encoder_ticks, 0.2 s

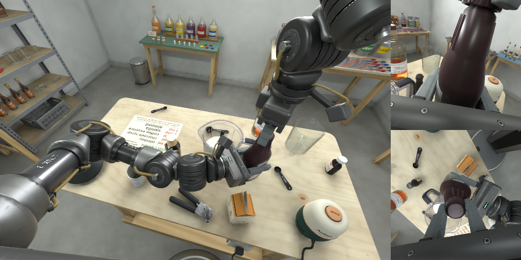R joints 131 23 -104 127 -68 31 136, 401 -141 382, 0 0 -100, -86 52 0, 32. L joints 63 15 -103 122 19 -39 -125, 407 -158 268, 37 -91 -16, -93 -38 -1, 52. Torso joints 920. Base. Head 5 49. Camera 129 6 693, 66 6 -75, 9 -100 0
3533,2305,860,3488,1269,2396,3599,32,2766,2224,875,3439,2261,1599,621,52,920,0,0,2048,2104,2601

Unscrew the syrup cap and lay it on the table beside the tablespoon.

3535,2305,861,3487,1269,2402,3462,24,2769,2226,873,3437,2255,1608,625,48,920,0,0,2048,2104,2601
